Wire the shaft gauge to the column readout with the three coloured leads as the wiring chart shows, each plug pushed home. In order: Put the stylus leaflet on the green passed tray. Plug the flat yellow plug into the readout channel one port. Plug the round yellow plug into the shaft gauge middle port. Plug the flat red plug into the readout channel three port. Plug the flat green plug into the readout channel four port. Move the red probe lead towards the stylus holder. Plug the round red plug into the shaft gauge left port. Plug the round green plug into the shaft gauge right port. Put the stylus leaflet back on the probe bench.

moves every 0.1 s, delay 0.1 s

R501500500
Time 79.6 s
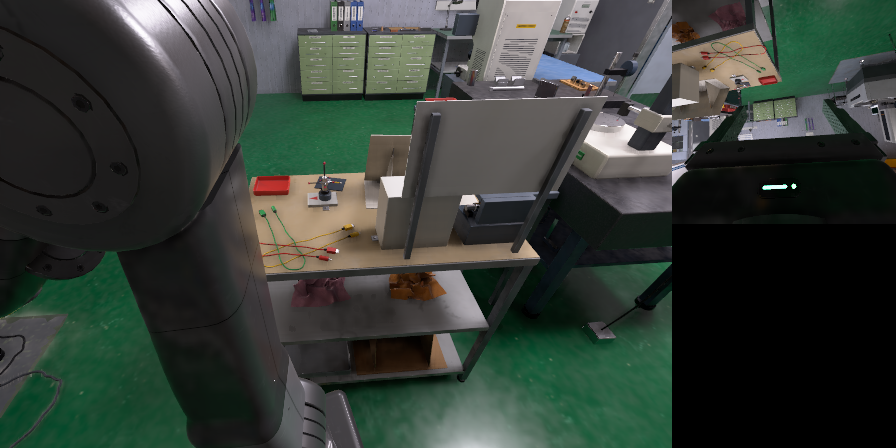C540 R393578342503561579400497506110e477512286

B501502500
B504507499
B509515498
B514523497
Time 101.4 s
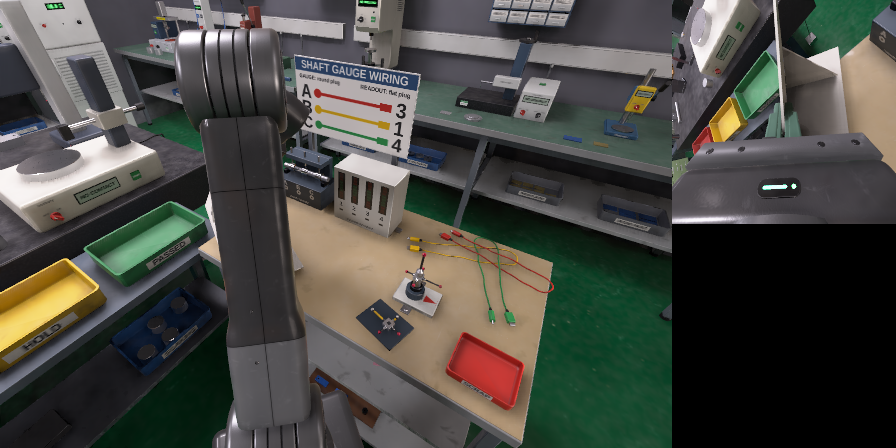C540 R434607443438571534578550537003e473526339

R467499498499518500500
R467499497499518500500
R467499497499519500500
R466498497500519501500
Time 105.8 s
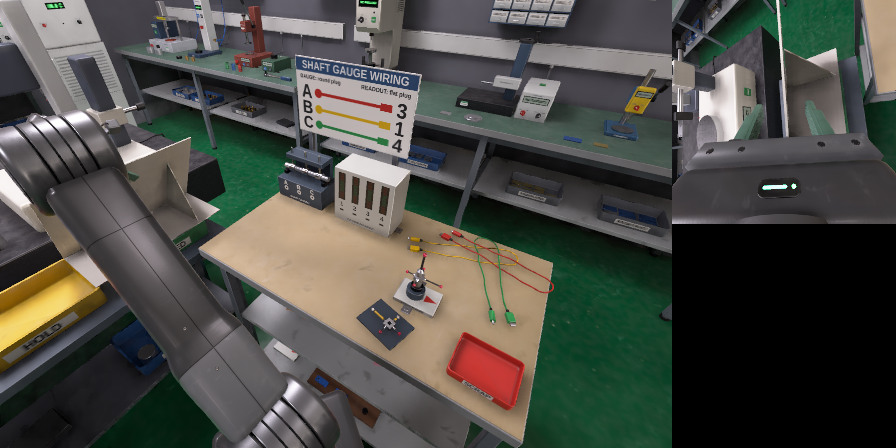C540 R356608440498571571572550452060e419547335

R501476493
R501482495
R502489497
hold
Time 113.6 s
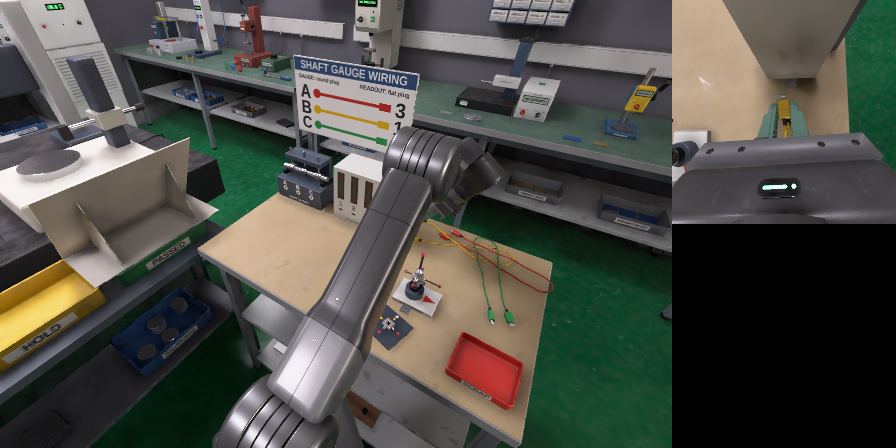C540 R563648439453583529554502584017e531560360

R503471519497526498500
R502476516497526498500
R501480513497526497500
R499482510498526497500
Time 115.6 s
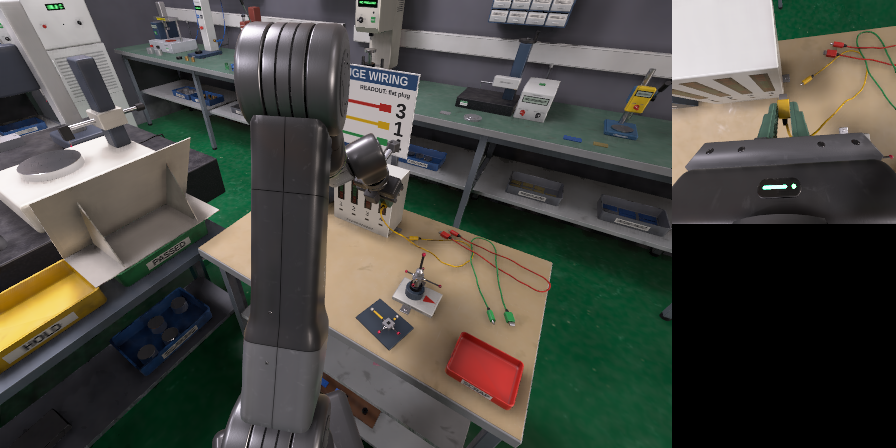C540 R531630430532584544582499442017e488525337

R454527521501497501500
R458529525501498500500
R463530529502498500500
R470530530502499500500
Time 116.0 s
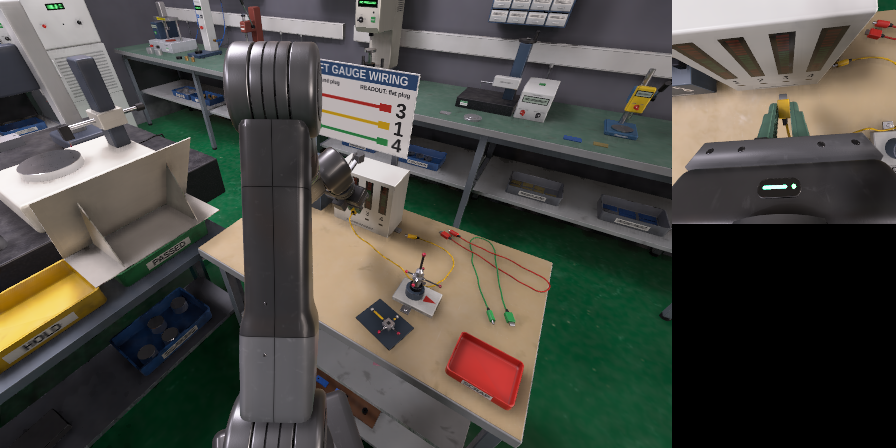C540 R512642439531584545583499444017e481531347

R476528528502500499500
R482525524502500499500
R487521520502500499500
R492515514
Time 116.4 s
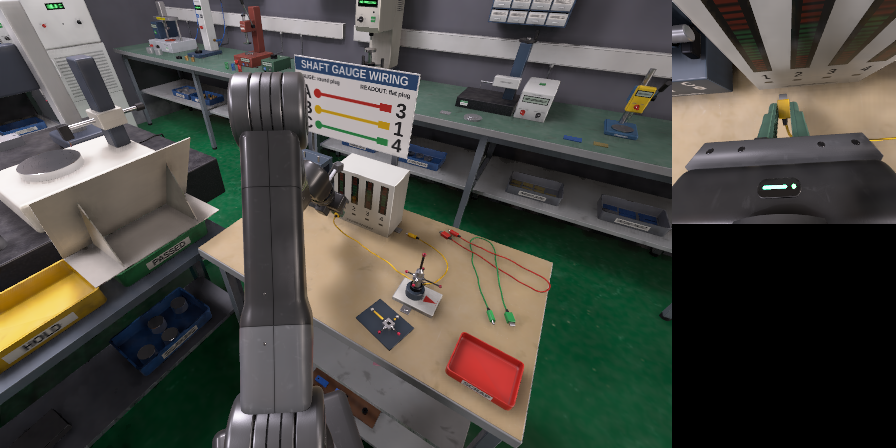C540 R501655451531582547583500445017e477542360

R494510509502500500500
R497505504
hold
R500499499500500500500
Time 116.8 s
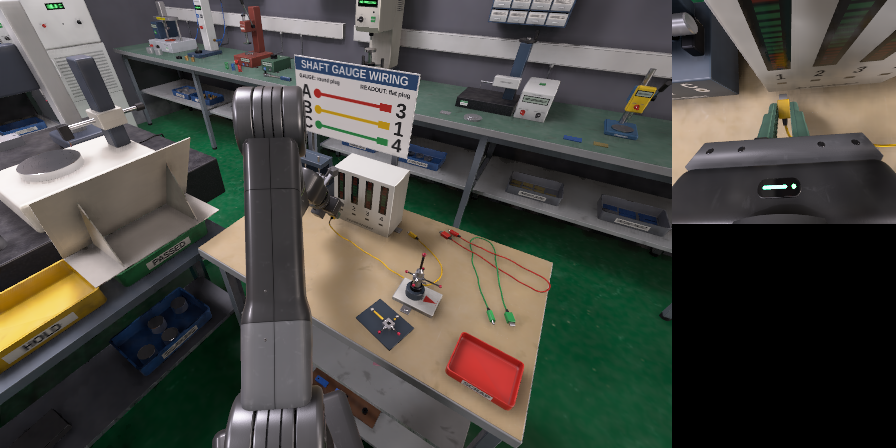C540 R498661456532581549583500445017e475547365

hold
hold
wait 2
R500498500
hold
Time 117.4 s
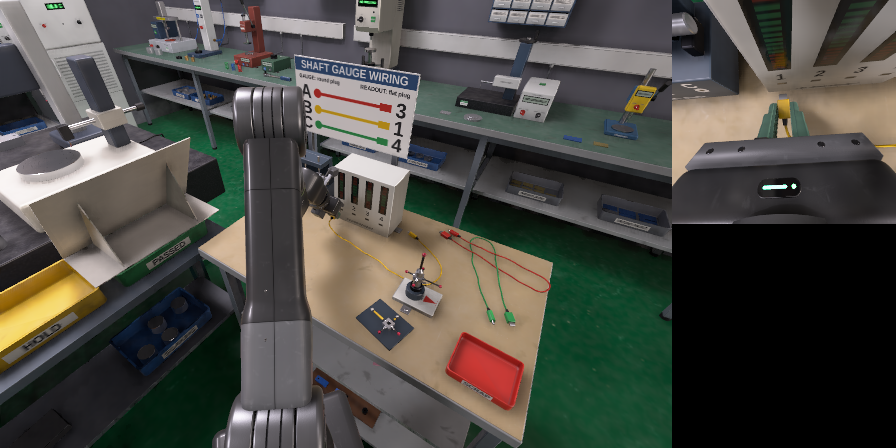C540 R498661456532581549583500445017e475547365

hold
hold
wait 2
R500499500
R502499502
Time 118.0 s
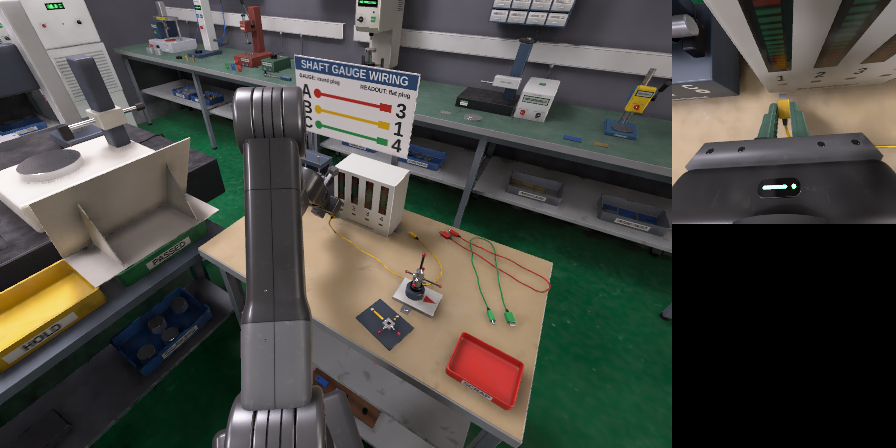C540 R498660456532581549583500445017e475547365

R503500503
R503500503
R502499503
R502499503
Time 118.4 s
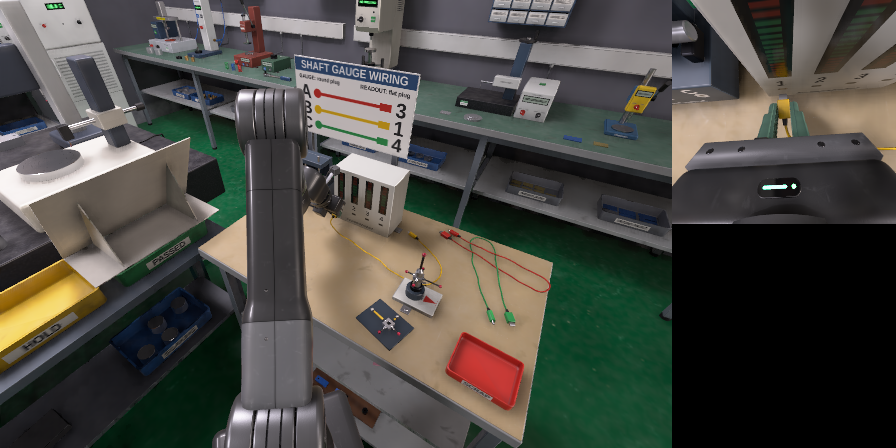C540 R499661458532581548583500445017e476548366

R503499503
R503499503
R503499503
R503500504
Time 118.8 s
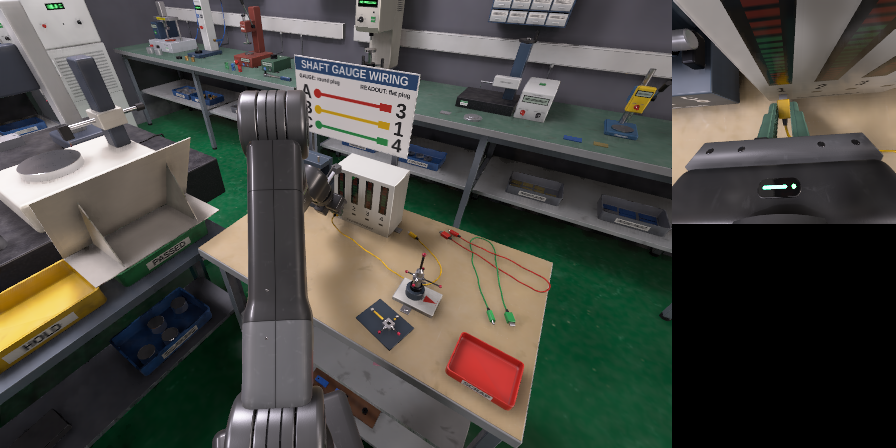C540 R501660460532581549583500445017e476549367

R503500504
R504500505
R504500506
R505500507
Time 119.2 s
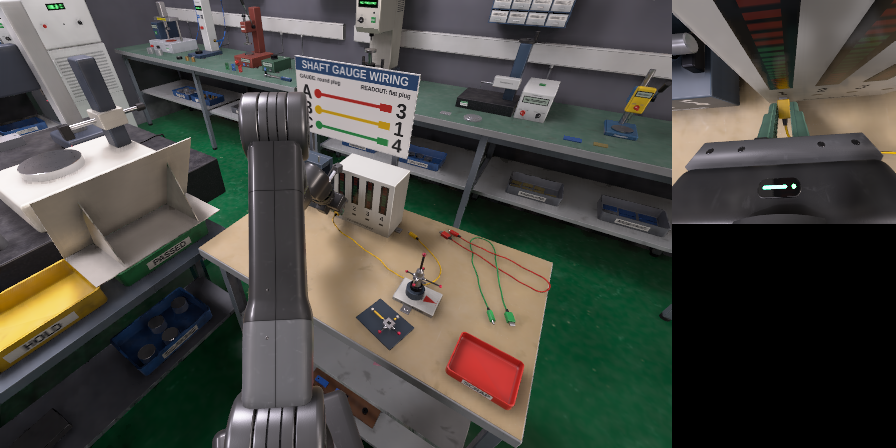C540 R502660461532582548583500445017e477549368

R504500506
hold
R503500505501500499500
hold
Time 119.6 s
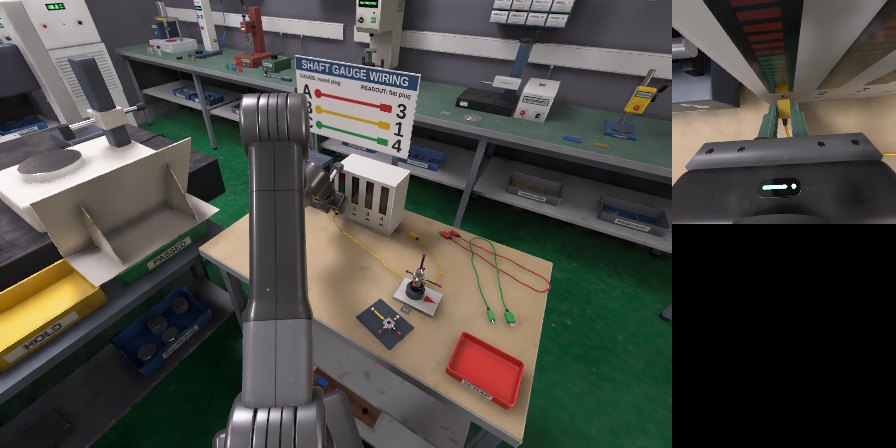C540 R502660462532582548583500444017e477550369

hold
R502500502
R500500499
R499500497
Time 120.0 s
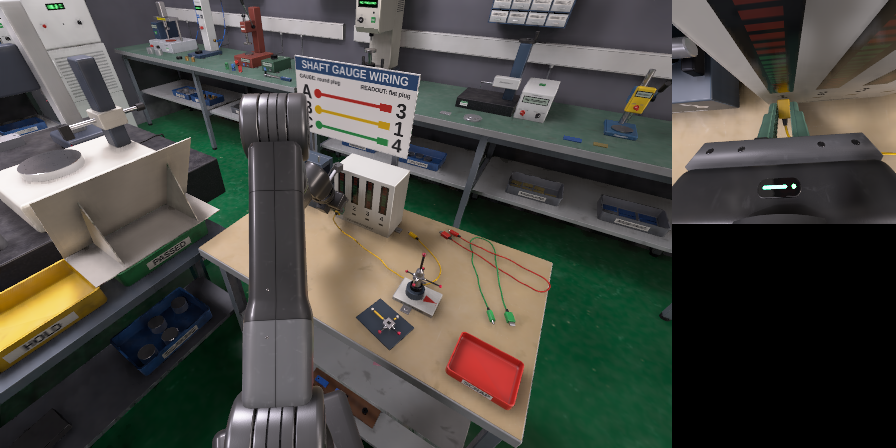C540 R502660462532582548583500444017e477550368

hold
hold
R500499498500500500517
R500499499
hold
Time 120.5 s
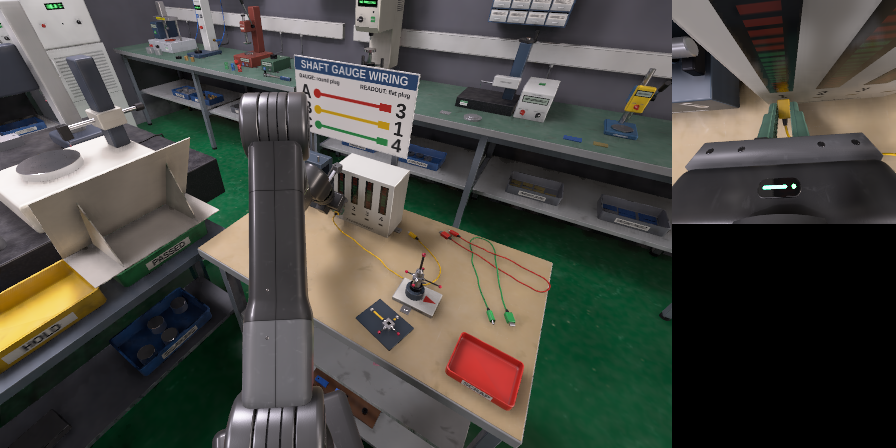C540 R501660461533581549583500445017e477549367

R500499499
hold
hold
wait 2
R498493497500499500500
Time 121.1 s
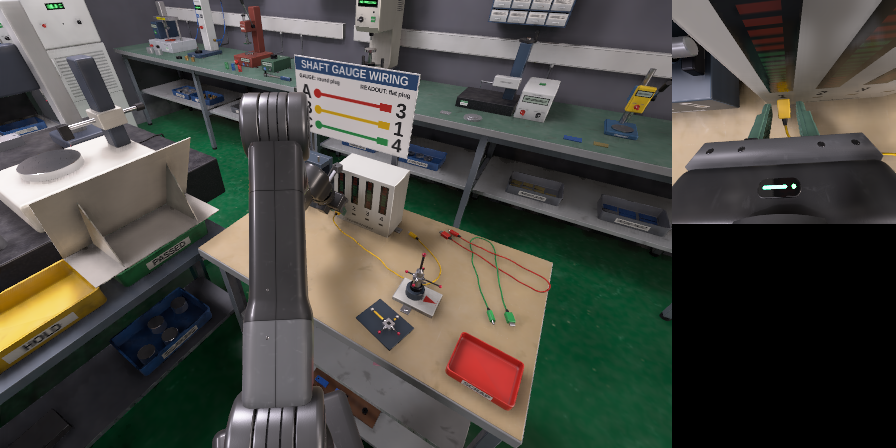C540 R502660461533581549583500445034e477550368

R497486494500497501500
R495477491500495501500
R494471488500493500500
R493463484500491500500
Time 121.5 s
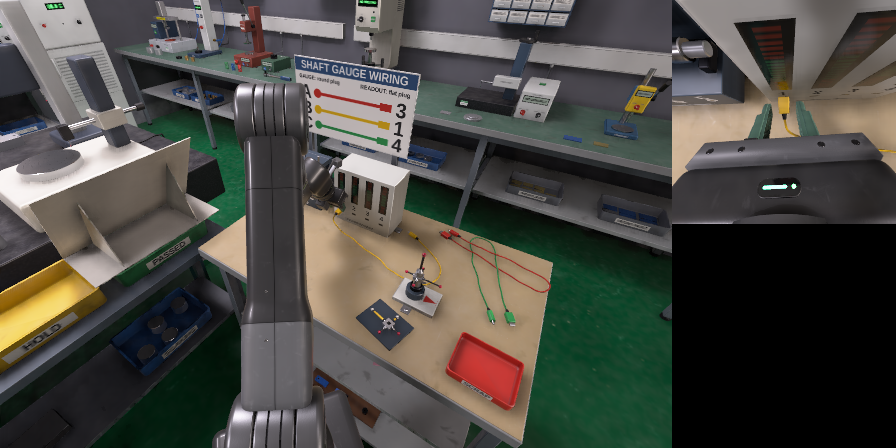C540 R500654459529581550586500449034e476545364

R495459479500488501500
R503459474500485501500
R514464470499483500500
R528478471499483499500
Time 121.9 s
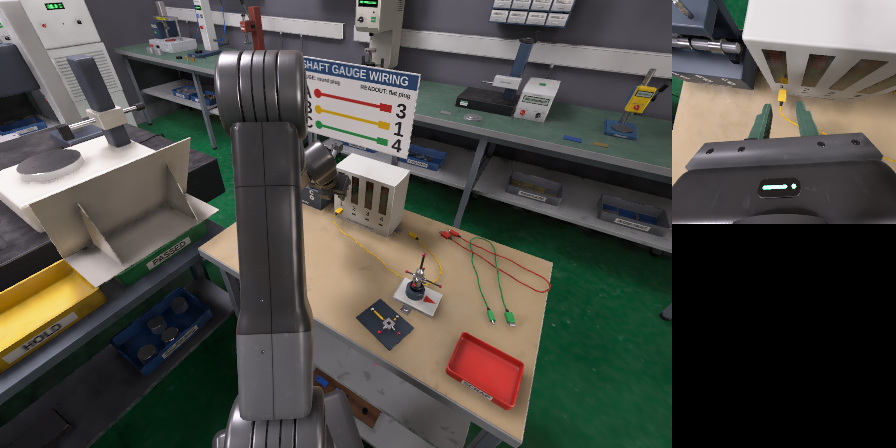C540 R500637449518582555594501467034e478533349

R538491474500484499500
R544500475500486499500
R545501473500487499500
R546505474499486499500
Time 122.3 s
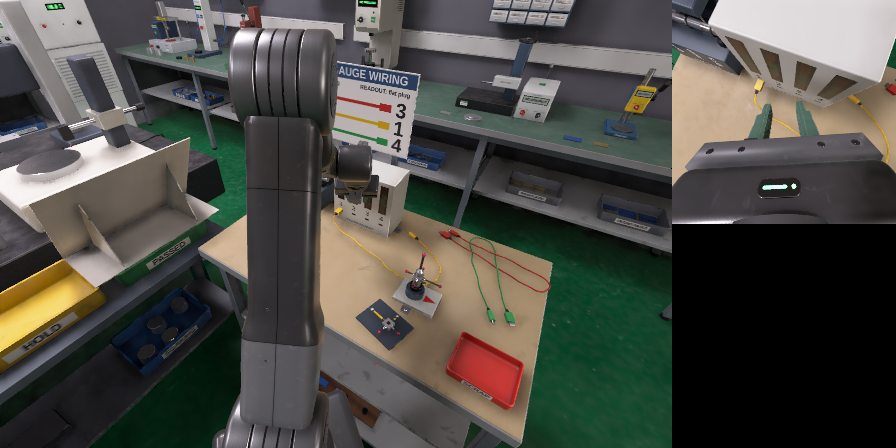C540 R517633438506581558599500489034e486526339

R546508479499484500500
R546514488499482500500
R545519497499481500500
R543524505500481500500
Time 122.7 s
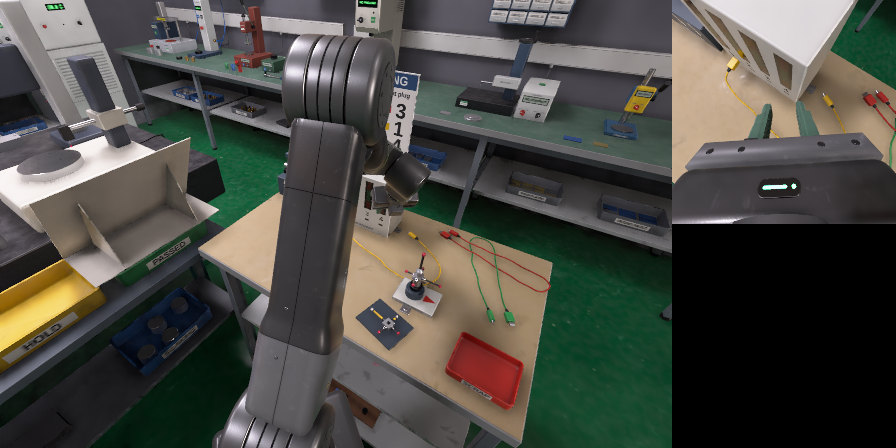C540 R537638431492582557599500513034e500527338

R541527510501480500500
R536529511501481500500
R531529510502483500500
R525525508502486501500
